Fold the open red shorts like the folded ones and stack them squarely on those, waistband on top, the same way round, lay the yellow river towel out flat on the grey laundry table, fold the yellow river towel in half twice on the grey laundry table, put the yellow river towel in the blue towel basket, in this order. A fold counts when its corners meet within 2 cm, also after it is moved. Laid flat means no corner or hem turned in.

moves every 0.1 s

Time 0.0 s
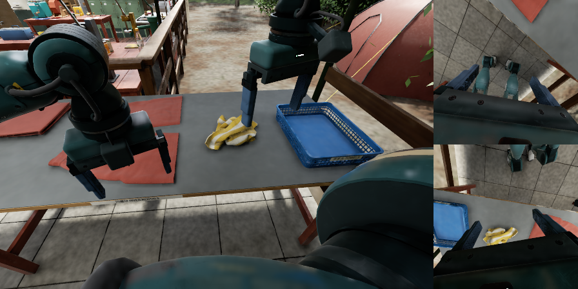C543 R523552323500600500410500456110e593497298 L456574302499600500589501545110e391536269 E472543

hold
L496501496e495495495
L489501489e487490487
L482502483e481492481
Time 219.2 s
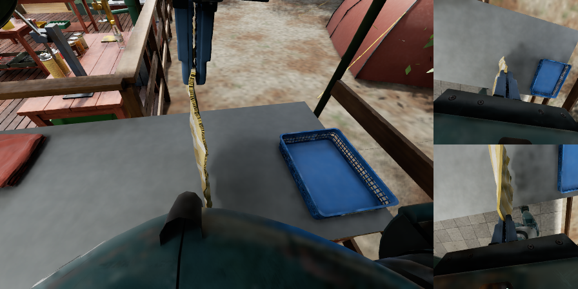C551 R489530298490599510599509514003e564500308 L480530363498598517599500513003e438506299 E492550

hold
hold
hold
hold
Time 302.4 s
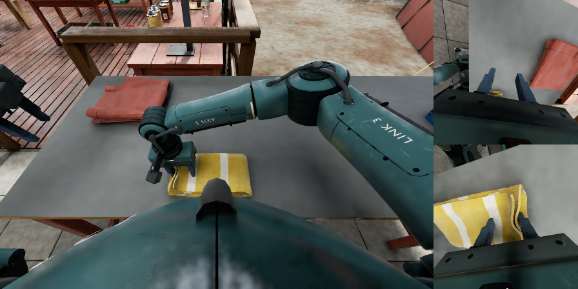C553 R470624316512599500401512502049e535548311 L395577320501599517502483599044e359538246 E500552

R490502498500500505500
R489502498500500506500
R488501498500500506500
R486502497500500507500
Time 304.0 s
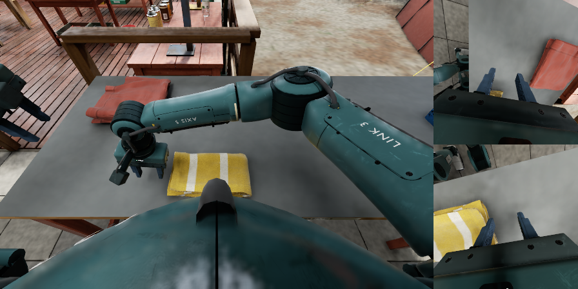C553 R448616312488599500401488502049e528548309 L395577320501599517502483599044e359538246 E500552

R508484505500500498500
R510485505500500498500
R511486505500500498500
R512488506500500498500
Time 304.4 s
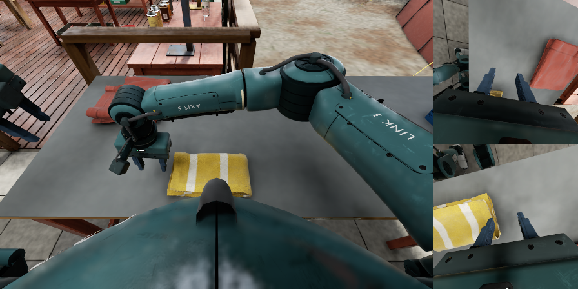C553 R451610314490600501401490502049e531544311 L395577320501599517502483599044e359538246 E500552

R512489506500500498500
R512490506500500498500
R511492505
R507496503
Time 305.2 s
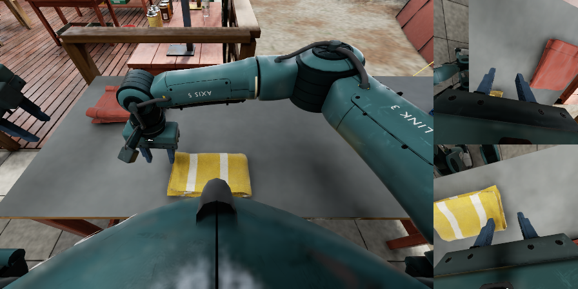C553 R457605317493600501400493502049e536541312 L395577320501599517502483599044e359538246 E500552

R505506499500500499500
R506509499
R506509498
R507510498
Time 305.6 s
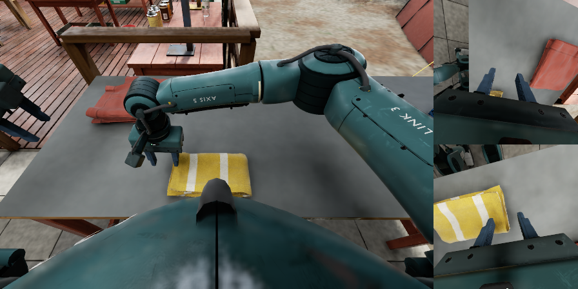C553 R460608316494600500400494502049e537542312 L395577320501599517502483599044e359538246 E500552

R506511498500500499500
R505512497
R504512497
R504512497499500499500
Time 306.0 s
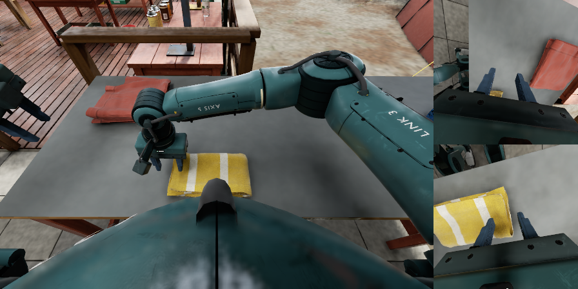C553 R462613315495600500400495502049e539544312 L395577320501599517502483599044e359538246 E500552

R504513496
R503513496500500499500
R502513496
R500514496500500499500
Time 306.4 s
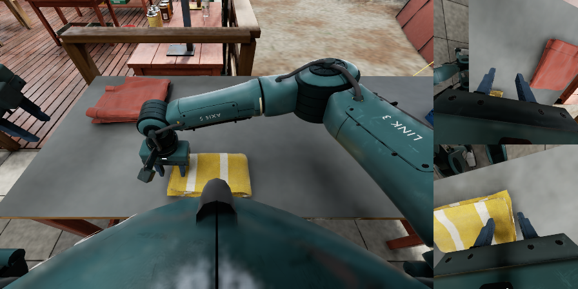C553 R463618313496600500400496502049e539547312 L395577320501599517502483599044e359538246 E500552

R499514495
R496513495
R494512494
R492508493
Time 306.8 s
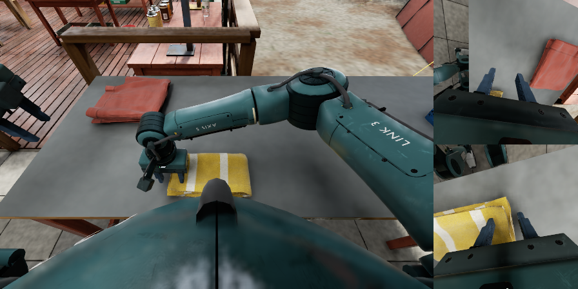C553 R461624311497600500400497502049e536550311 L395577320501599517502483599044e359538246 E500552

R492504493
R492502493
R492501493
R491500493
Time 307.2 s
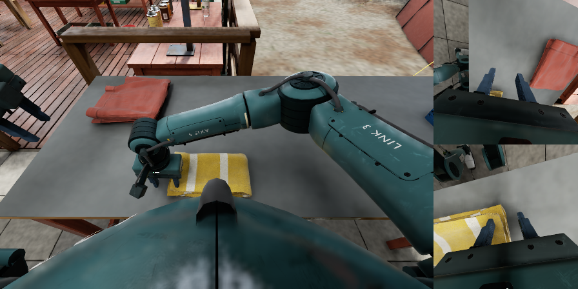C553 R458625308497600500400497502049e533551310 L395577320501599517502483599044e359538246 E500552

R491500493
R492500494
R494500494
R496500496
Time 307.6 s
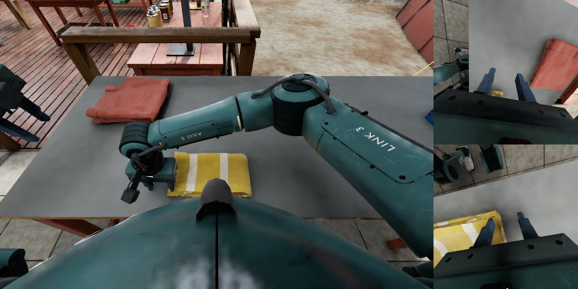C553 R455625306497600500400497502049e529552309 L395577320501599517502483599044e360538246 E500552

hold
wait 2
R500501500
R500503500
R500505500
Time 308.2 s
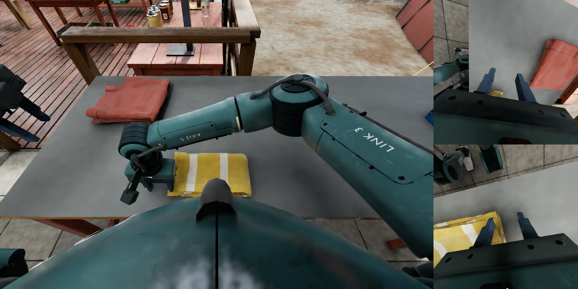C553 R455626305497600500400497502049e529552309 L395577320501599517502483599044e359538246 E500552

R500506500
R500506500
R500506500
R500506500
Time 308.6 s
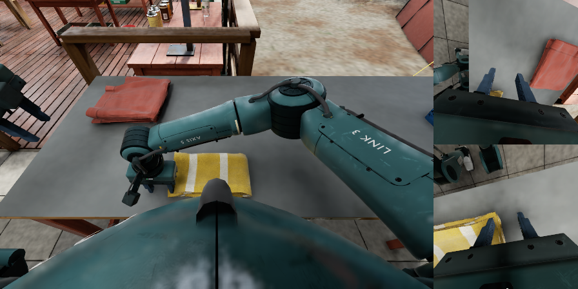C553 R454628305497600500400497502049e528553309 L395577320501599517502483599044e359538246 E500552

R500505500
R500505500
hold
hold
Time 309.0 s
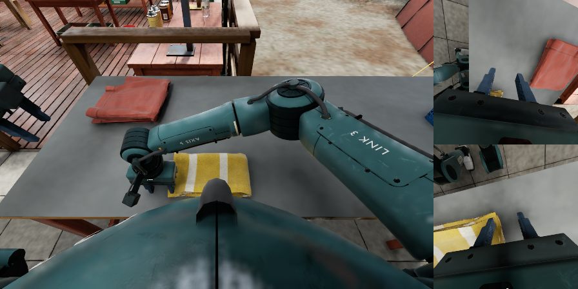C552 R454628306497600500400497502049e528554309 L395577320501599517502483599044e359538247 E500552

R500505500
hold
hold
hold
hold
R500505500
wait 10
R500506500
hold
hold
R500498500
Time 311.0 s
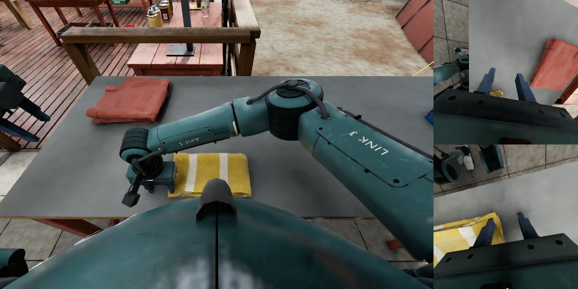C552 R454628306498600500400498502049e527554308 L395577320501599517502483599044e359538247 E500552

R499494500
R499490500500500502500
R499485500
R500482500
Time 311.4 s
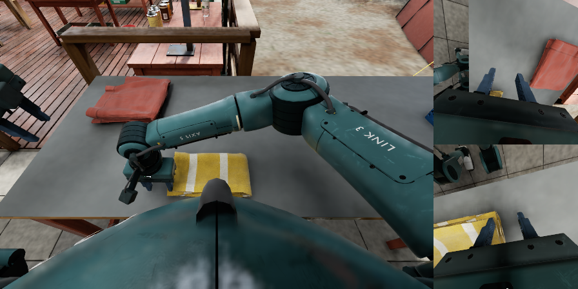C553 R454623305496600500400496502049e529551309 L395577320501599517502483599044e359538246 E500552

R500481501500499501500
R502481504
R504482507
R505484510
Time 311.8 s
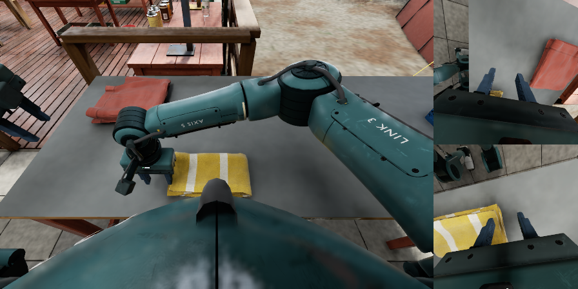C553 R455616307496600500400496501049e531547310 L395577320501599517502483599044e359538246 E500552

R505486512
R506489511
R506492510
R503495506
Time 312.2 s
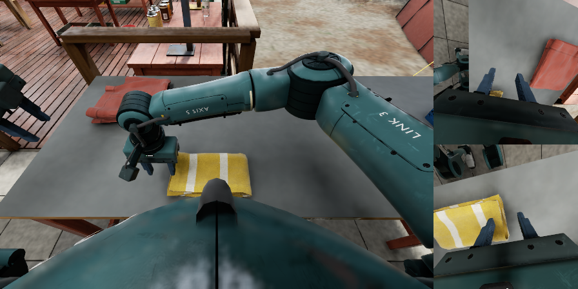C553 R458611312496600500400496501049e534544311 L395577320501599517502483599044e359538246 E500552

hold
hold
hold
R498503498
R496507497
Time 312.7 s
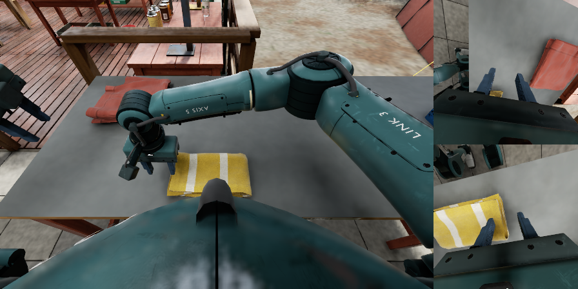C553 R457611311496600500400496501049e534544311 L395577320501599517502483599044e359538246 E500552

R495509496
R495510495499501500500
R496512495
R496513495
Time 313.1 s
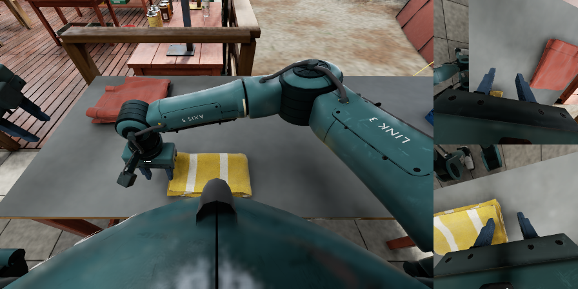C553 R455616310496600499400496502049e531547310 L395577320501599517502483599044e359538246 E500552

R496514496
R496514496500500499500
R498513497
R499512498
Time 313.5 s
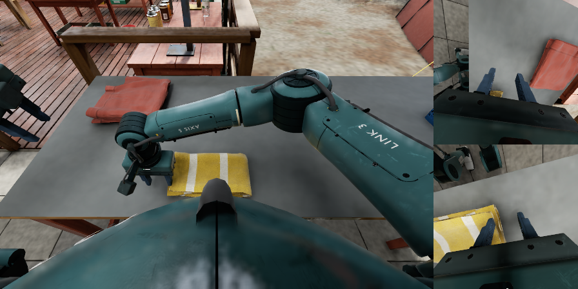C553 R454622308497600499400497502049e529550309 L395577320501599517502483599044e360538246 E500552

R499511499
R499509499
R500505499
hold
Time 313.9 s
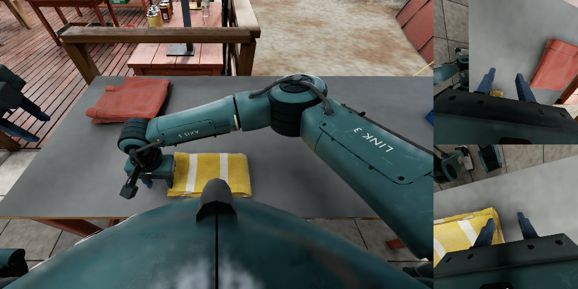C553 R454625308497600499400497502049e528552309 L395577320501599517502483599044e360538246 E500552

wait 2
R500501500
R500504500
R500507500
R499508500
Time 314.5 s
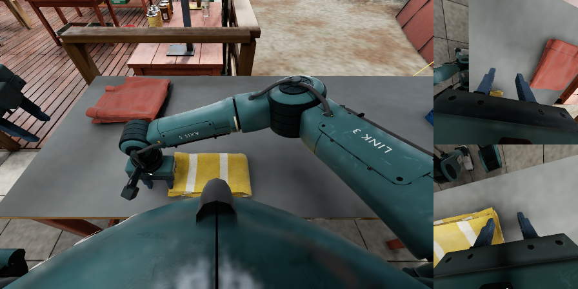C553 R454626308497600499400497502049e528553309 L395577320501599517502483599044e359538246 E500552

R499507500
R500507500
R500507500
R500506500
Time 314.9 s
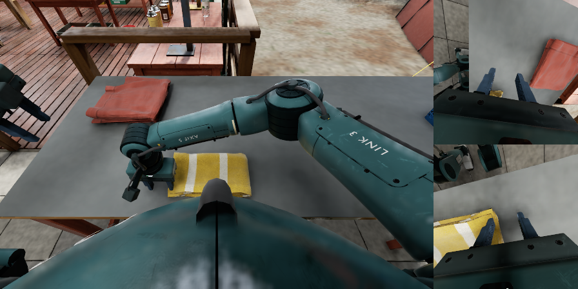C552 R453628308497600499400497502050e527554308 L395577320501599517502483599044e359538247 E500552

R500506500
R500506500500500501500
R500507500
hold
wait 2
